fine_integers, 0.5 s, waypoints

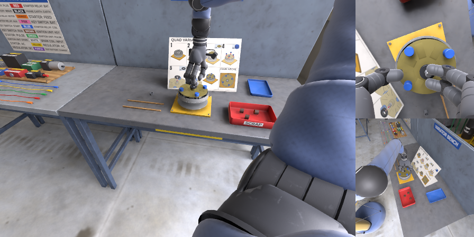R 591 -635 122, -1 1 -100, -23 97 1, 42, tips 0 -33 158, 15 31 160, -15 32 160. Base. Head -43 39. Camera 116 -66 483, 57 -53 -63, -68 -73 0
59051,-63549,12184,3642,-31130,-120,4227,0,-3309,15840,1517,3130,16031,-1517,3206,15981,0,0,0,-7481,6775

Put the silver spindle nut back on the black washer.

65279,-59779,13184,3782,-31220,-56,3261,0,-2841,15841,1517,2630,16031,-1517,2706,15981,3,0,-4,-7475,6775
